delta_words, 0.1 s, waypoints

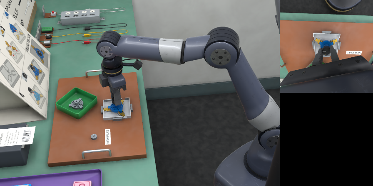R -123 860 979, 0 100 0, 40 0 -92, 26. Base. Camera 934, -3 65 76, 100 5 0

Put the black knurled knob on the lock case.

R down 5 near 1 close 10 B501500500
